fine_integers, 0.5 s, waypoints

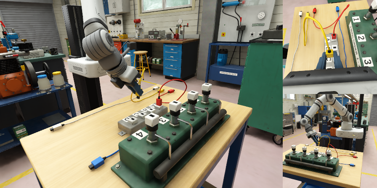R 599 -182 135, 2 60 -80, 100 -2 1, 20. Base. Camera 1015 -578 357, -65 66 -38, 72 69 -5
59878,-18239,13538,-18760,-18381,-6287,1979,0,0,0

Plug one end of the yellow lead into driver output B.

62103,-14230,9244,-18171,-17839,-6973,0,4,-6,3
